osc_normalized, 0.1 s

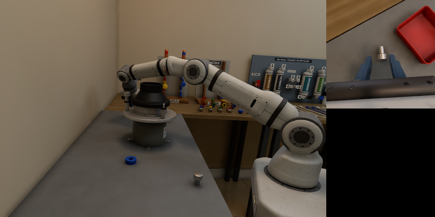R 781 -269 879, -1 -50 -87, -100 2 0, 37. Camera 268 748 1175, 32 -91 -25, -94 -34 6

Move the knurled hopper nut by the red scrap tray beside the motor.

[-0.007, -0.022, -0.039, 0.000, 0.000, 0.000, 0.32]
